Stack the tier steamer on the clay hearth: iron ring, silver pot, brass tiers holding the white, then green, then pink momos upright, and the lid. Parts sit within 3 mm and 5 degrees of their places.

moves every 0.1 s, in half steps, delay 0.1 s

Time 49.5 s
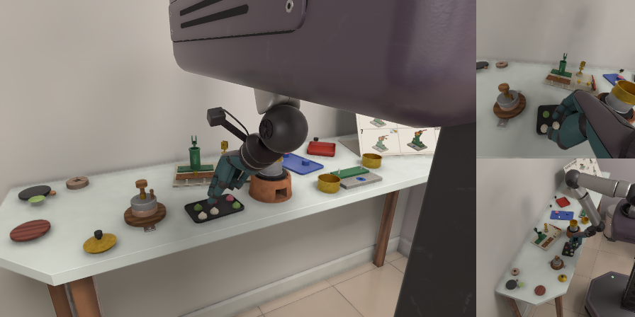C521 R487575387450587495488500599009t515529624i515563625m506544574r490540566l479539559e504456404

hold
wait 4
R492514498
R482528496e482524496
R476536495
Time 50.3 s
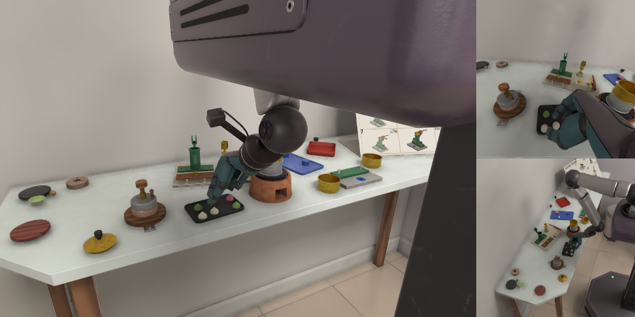C521 R486576387450587494488500599009t515529624i515563625m506544574r490540566l479539559e504457404

R478534496
R487530496
R493524496
R498516499
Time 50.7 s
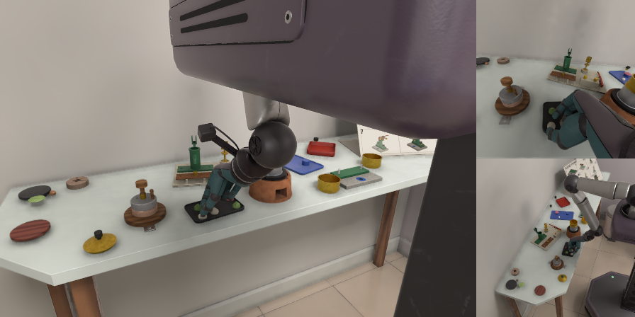C521 R482582386450587494488500599009t515529624i515563625m506544574r490540566l479539559e501462403

hold
hold
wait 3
Rt500504500i500497500
R502498496
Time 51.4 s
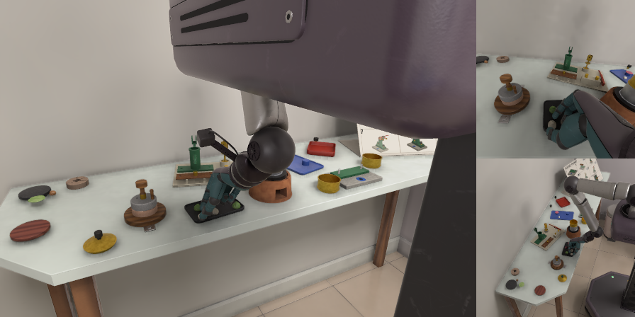C521 R482583386450587494488500599009t515529624i515563625m506544574r490540566l479539559e501464402

Rt500504500i500497500
Rt500504500i500497500
Ri500497500
Rt500503500i501496500
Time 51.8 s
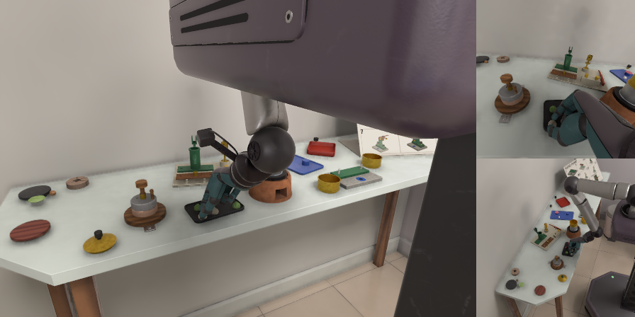C521 R482583386450587494488500599002t515535624i516559625m506544574r490540566l479539559e501464402

Rt500503500
Rt500504500i501496500
Ri500501500
Rt500502499i500498499m500500499
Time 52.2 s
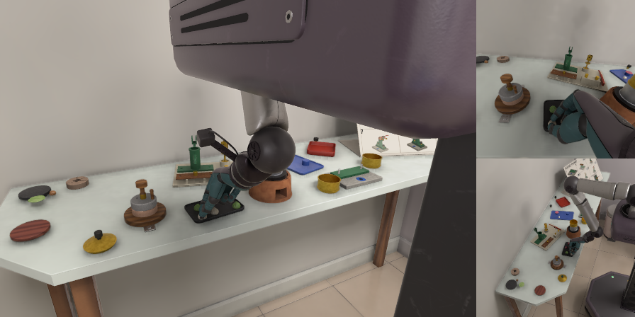C521 R482583386450587494488500599000t515537624i517557626m506544574r490540566l479539559e501465402

Rt500501499m500500498r500500499l500500499
Rt500501499i500496499m500500497r500500498l500501498
hold
Rt500503500m500500498r500500498
